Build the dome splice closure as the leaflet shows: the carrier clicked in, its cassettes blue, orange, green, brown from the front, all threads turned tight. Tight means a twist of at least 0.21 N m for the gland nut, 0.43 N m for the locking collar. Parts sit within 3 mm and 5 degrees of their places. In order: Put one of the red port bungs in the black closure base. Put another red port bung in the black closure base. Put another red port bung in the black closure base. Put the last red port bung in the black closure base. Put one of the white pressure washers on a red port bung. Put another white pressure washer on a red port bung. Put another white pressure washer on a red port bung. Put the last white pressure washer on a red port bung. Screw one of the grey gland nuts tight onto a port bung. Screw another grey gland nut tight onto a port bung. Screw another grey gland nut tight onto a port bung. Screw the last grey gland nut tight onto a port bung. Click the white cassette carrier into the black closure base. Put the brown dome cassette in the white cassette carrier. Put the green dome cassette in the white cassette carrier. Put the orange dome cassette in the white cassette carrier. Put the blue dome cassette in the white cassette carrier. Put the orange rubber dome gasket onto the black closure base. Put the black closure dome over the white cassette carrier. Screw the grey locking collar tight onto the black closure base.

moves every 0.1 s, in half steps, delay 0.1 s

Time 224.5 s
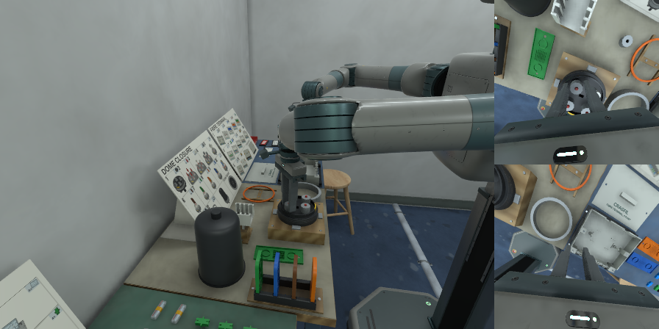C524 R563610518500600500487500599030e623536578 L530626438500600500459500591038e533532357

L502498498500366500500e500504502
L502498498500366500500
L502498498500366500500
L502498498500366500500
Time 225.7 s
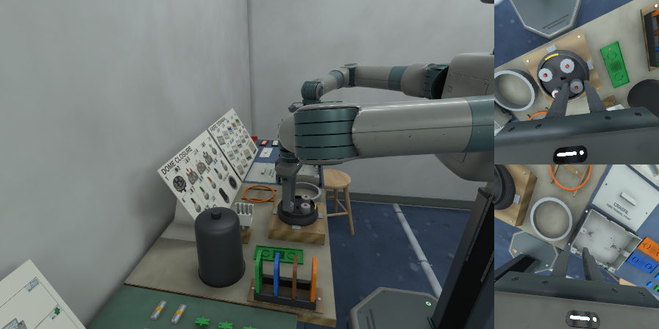C524 R563610518500600500487500599030e623536578 L530625438500600500473500404038e533534357

L502498498500366500500
L500498498500364500500
L502498498500364500500
L500498498500372500500e500504502
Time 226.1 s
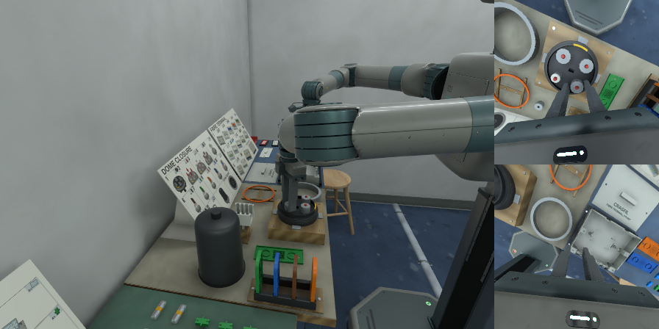C524 R563610518500600500487500599030e623536578 L530625438500600500549500413038e533534356

L502498498500410500500
L502498498500452500500
hold
L502498498500496500500
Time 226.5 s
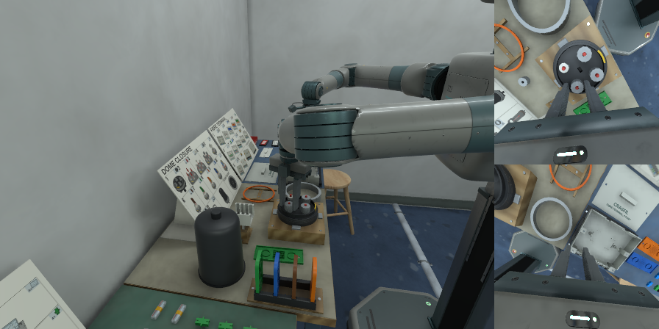C524 R563610518500600500487500599030e623536578 L530625438500600500579500439038e533534357

hold
hold
L502498496500502500481
L502498496500512500500
L498498498502548502500
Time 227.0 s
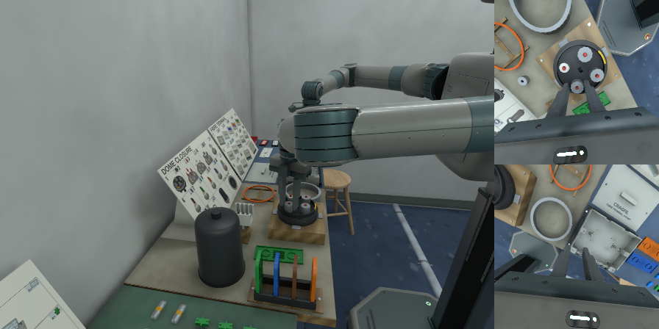C524 R563610518500600500487500599030e623536578 L530625438501600500579499439030e533534357

L500498498502588502500
L500498498500620500500
L500498498500632500500
L500498498500636500500e500498506
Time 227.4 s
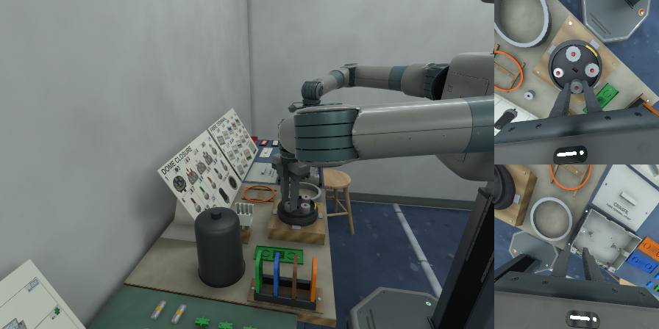C524 R563610518500600500487500599030e623536578 L530625438500600500549500413030e533534357

L500498498502636500500
L500498498500636500500
L500498498500636500500e498496504
L500498498500636500500
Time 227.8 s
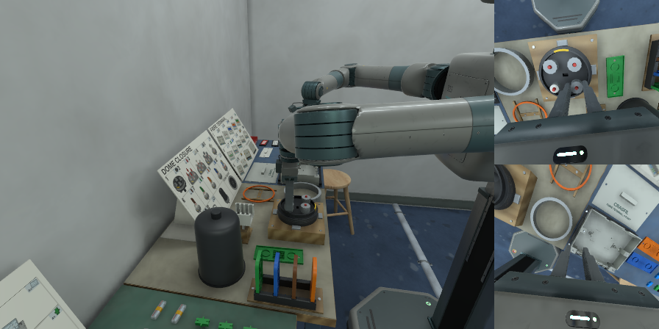C524 R563610518500600500487500599030e623536578 L530625438500600500473500404030e533534357

L500498498502636500500
L500498498502636500500e500498502
L500498498500636500500
L500498498500636500500
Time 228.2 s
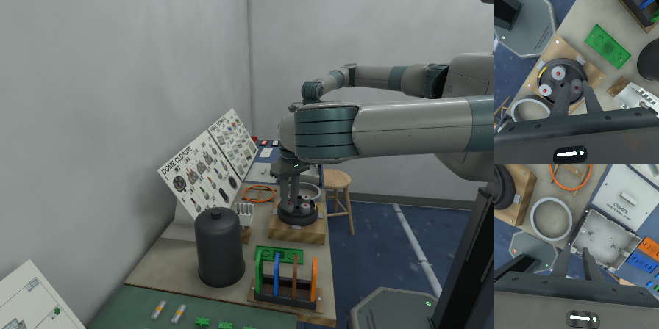C524 R563609518500600500487500599030e623535578 L530625438500600500408500460030e533533357

L500498498500636500500
L500498498500636500500e500500500
L500498498500636500500
L500500498500636500500
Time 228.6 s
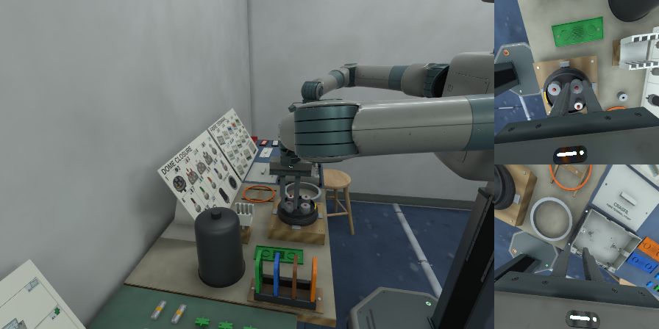C524 R563610518500600500487500599030e623535578 L530626438500600500407500537030e533532357

Re494502498 L498500498500636500500e500496504
L498498498500636500500
L498498498500636500500
L498498498500636500500
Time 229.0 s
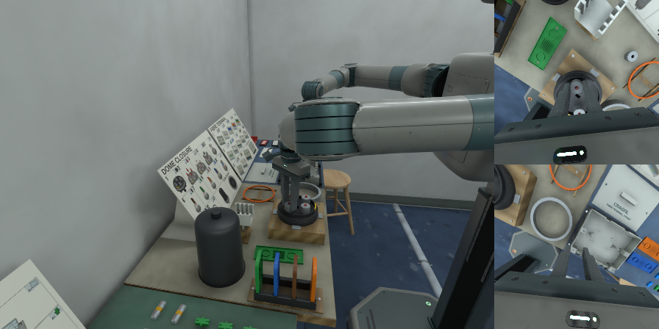C524 R563610518500600500487500599030e623535578 L531626438500600500452500588030e533532357

L498498498500636500500e500498504
L498498498500636500500
L498498498500636502500
L498498498500634502500
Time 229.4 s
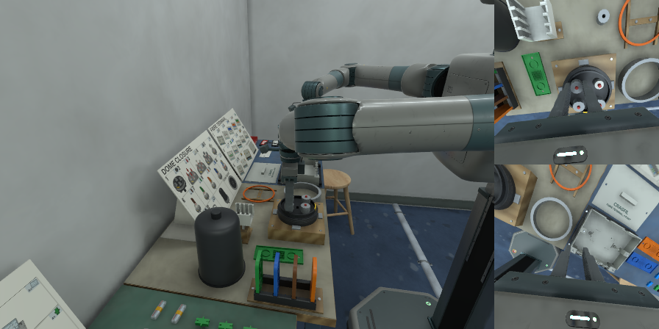C524 R563609518500600500487500599030e623535578 L531626438501600500538500593030e533531357

L498498498500628502500
L498498498500592502500
hold
hold
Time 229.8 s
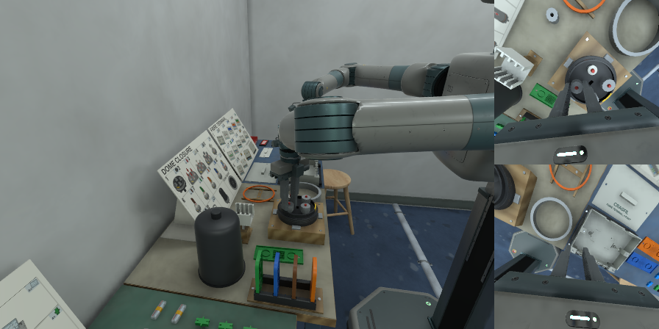C524 R563610518500600500487500599030e623535578 L530626438500600500584500554030e533532357

hold
L500498496500502500500
hold
hold
hold
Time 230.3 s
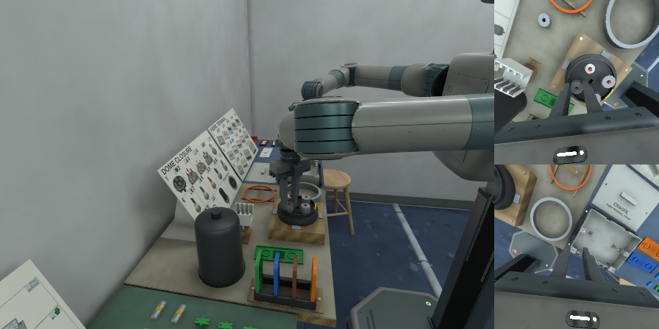C524 R563610518500600500487500599030e623535578 L530626438500600500588500547030e533532358

L500498496500520500500e500498502
L500498496500534500500
L500498496500534500500
hold
L500498496500508502500
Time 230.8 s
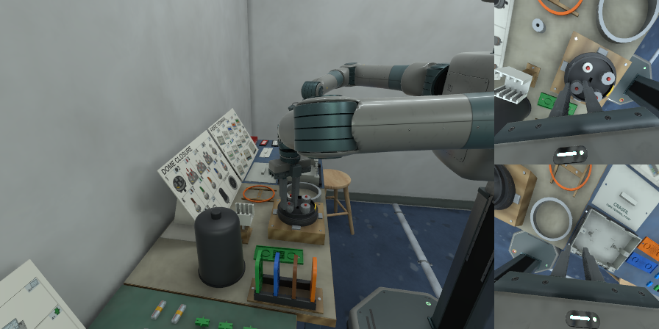C524 R563610518500600500487500599030e623535578 L530626438500600500594500534030e533531358

hold
hold
hold
L500498494500518500500
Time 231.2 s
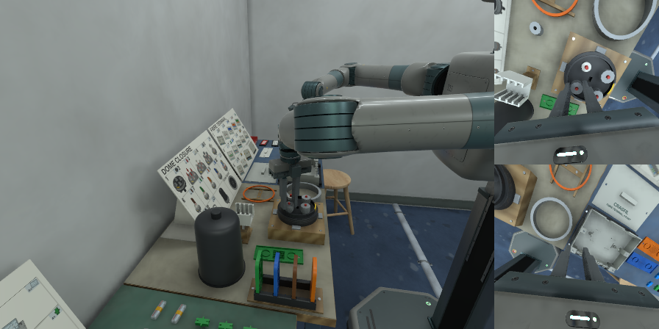C524 R563610518500600500487500599030e623535578 L530626438500600500595500531029e533531358

L500498494500534500500
L500498494500534500500
hold
hold
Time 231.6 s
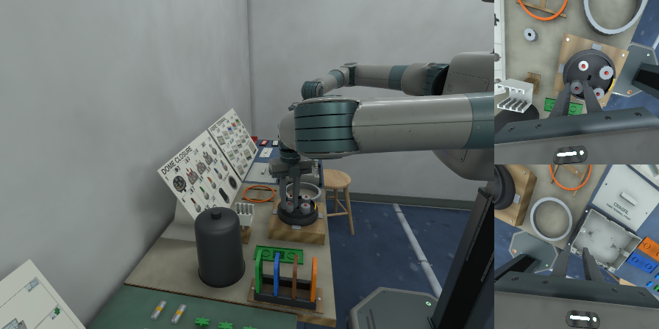C524 R563610518500600500487500599030e623535578 L530626438500600500599499516029e533531357

L500500496500504502500
hold
hold
hold
L500500496500502502511
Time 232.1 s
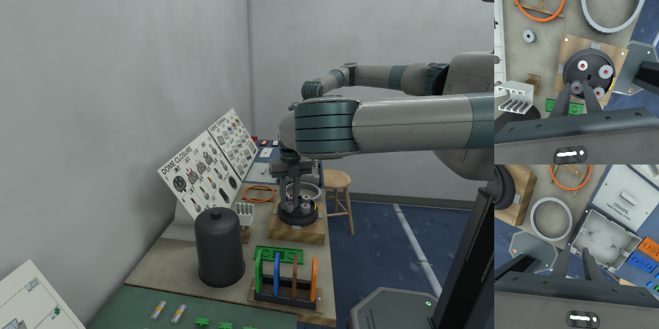C524 R563610518500600500487500599030e623535578 L530626438500600500599500515029e533531357

hold
L500498496
L502498496500500500500
hold
L502498498
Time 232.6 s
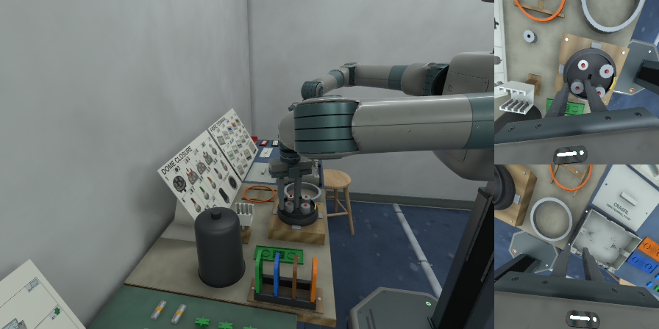C524 R563610518500600500487500599030e623535578 L530626438500600500599500514040e533531357

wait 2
L502490498
L502480498500496500500
L500468496500476500500
L500460494500452500500e502472498
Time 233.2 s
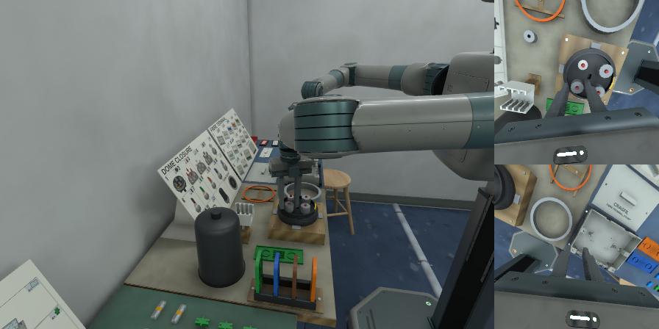C524 R563610518500600500487500599030e623535578 L530624438500600500599500516040e533530357

L497456488500428500500
R498498496500498500500 L493456483500414500500
R481498485500488500500 L490458477500406500500
R460504467500474500512 L490462475500402500500
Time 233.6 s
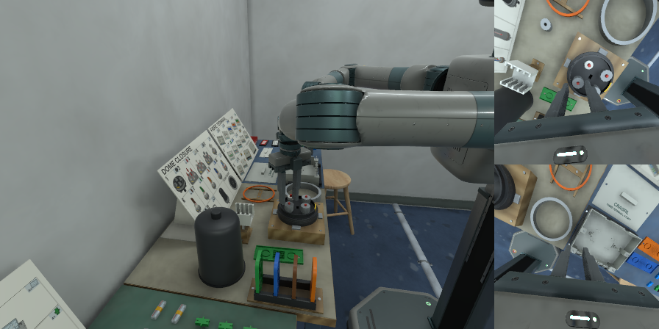C524 R562610518500600500487500599030e622536578 L529617436500600500584500554040e533525355

R432514445500456500500 L486466471500402500500
R409520429502442500500 L484468469500400500500
R396526422502434500500 L483470467500402500500e504478472
R392530417500430502500 L483470465500402500500e504478472
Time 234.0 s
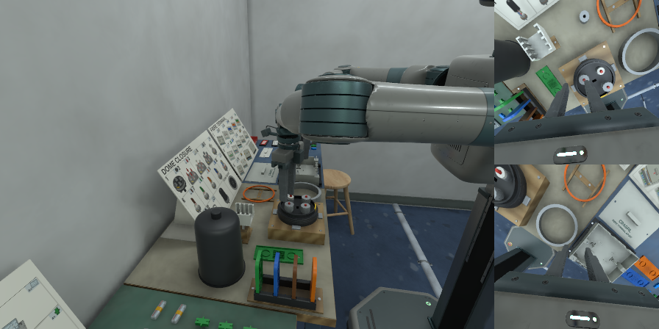C524 R553612511500600500467500594042e612537572 L527612433500600500548500588040e534522351

R394532418500430502500 L483472463500402500500e506474468
R394534418500430502500 L485476463500400500500
R394534420500430502500 L483476463500400500500
R392536419500430502500 L483476463500400500500
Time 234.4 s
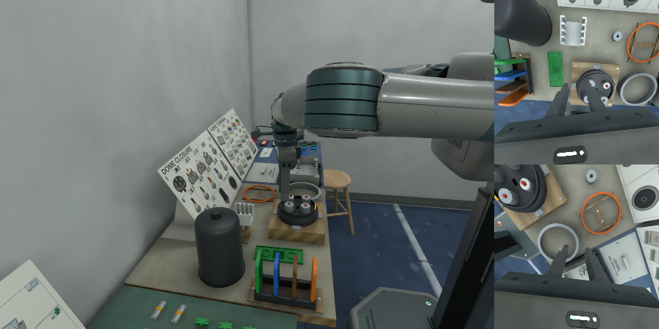C524 R535617498501600500432500573042e593539558 L524608427500600500493500600040e535518346

R392538419500430502500 L481478462500402500500
R392540419500428504500 L483480463500402500500e508484471
R394542420500428504500 L483480463500402500500e508484475
R398546422500430504500 L483480463500402500500e510480471
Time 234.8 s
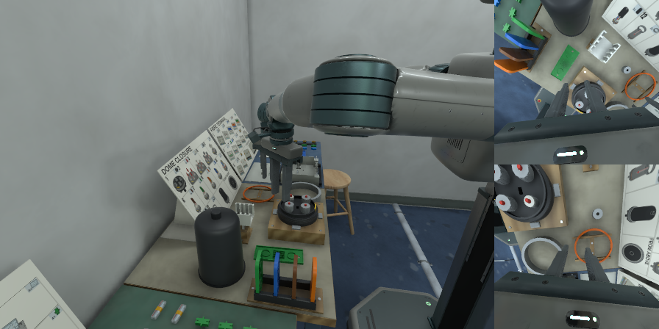C524 R516624484501600500409501540042e578543541 L521605421500600500440500580040e537515340

R407548431500436502500 L481480462500402500500
R420550442500444502500 L481482462500402500500
R447548462500458502500 L481482462500400500500
R472544478500472504500 L481484462500400500500
